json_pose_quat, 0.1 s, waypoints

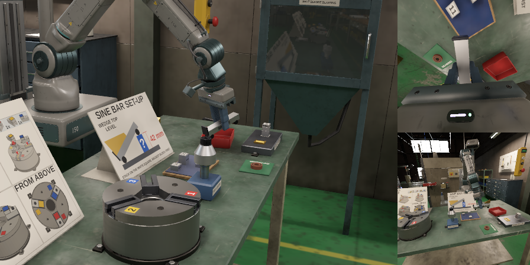R 628 11 123, 14 25 -96, -86 51 0, 25. Base. Camera 1013 -1319 519, -31 90 -29, 94 33 4
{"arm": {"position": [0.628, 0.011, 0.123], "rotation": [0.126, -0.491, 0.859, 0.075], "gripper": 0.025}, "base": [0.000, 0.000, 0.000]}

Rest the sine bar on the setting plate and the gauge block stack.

{"arm": {"position": [0.658, 0.087, 0.123], "rotation": [0.139, -0.576, 0.799, 0.102], "gripper": 0.000}, "base": [0.001, 0.000, 0.000]}
